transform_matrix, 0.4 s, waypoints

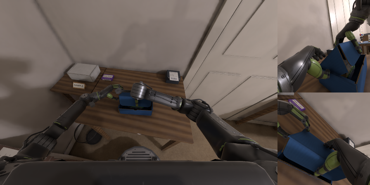R 456 8 889, -2 -1 -100, 100 -6 -2, 96, tips 15 -11 123, 21 102 125, 4 102 125, -13 103 122, -27 101 104. L 501 132 871, 10 -80 -59, -63 41 -66, 49, tips 16 -16 121, 21 -80 126, 4 -80 125, -12 -80 121, -27 -83 109. Base. Head 0 52. Camera 96 1 1411, 61 0 -79, 0 -100 0
right matrix: 0.064 0.998 -0.024 0.456 0.998 -0.064 -0.010 0.008 -0.011 -0.023 -1.000 0.889; gripper: 0.096; thumb: 0.015 -0.011 0.123; index: 0.021 0.102 0.125; middle: 0.004 0.102 0.125; ring: -0.013 0.103 0.122; little: -0.027 0.101 0.104
left matrix: -0.770 -0.631 0.095 0.501 -0.435 0.409 -0.802 0.132 0.467 -0.659 -0.590 0.871; gripper: 0.049; thumb: 0.016 -0.016 0.121; index: 0.021 -0.080 0.126; middle: 0.004 -0.080 0.125; ring: -0.012 -0.080 0.121; little: -0.027 -0.083 0.109
base: 0.000 0.000 0.000
head: -0.001 0.909

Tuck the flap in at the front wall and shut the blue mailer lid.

right matrix: 0.064 0.996 0.065 0.448 0.998 -0.064 -0.010 0.008 -0.006 0.065 -0.998 0.877; gripper: 0.078; thumb: 0.015 0.001 0.126; index: 0.021 0.099 0.126; middle: 0.004 0.099 0.126; ring: -0.013 0.098 0.122; little: -0.028 0.099 0.106
left matrix: -0.770 -0.631 0.097 0.500 -0.439 0.412 -0.799 0.132 0.463 -0.658 -0.594 0.866; gripper: 0.061; thumb: 0.010 -0.003 0.122
